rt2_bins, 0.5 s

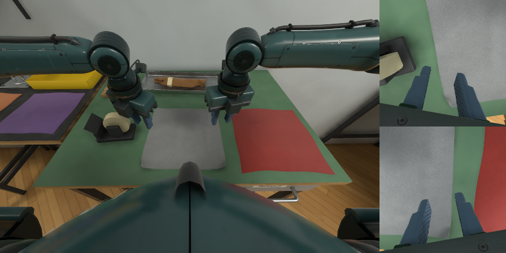R 397 -97 917, 10 1 -100, 23 -97 1, 34. L 388 145 914, 10 0 -99, -41 -91 -4, 34. Base. Head 0 50. Camera 106 0 1228, 64 0 -77, 0 -100 0

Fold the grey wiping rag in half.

0 157 130 129 124 135 195 175 157 127 130 130 135 72 176 128 128 128 128 128
